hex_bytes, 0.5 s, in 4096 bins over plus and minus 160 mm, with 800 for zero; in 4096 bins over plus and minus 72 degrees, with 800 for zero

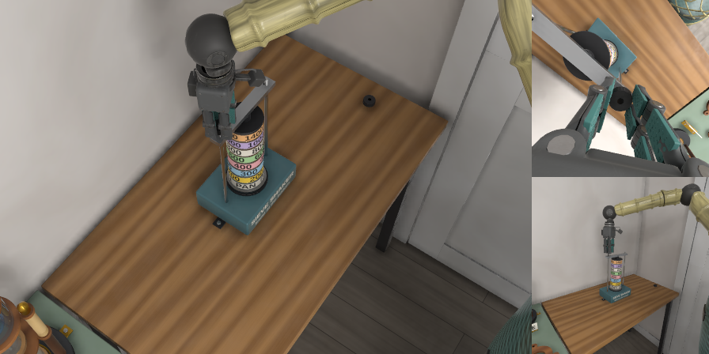R -84 1090 777, 1 100 1, -16 1 -99, 27. Camera 1458, 0 86 52, 100 0 0

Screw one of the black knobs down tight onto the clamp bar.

7ED8038BB800800800D6B
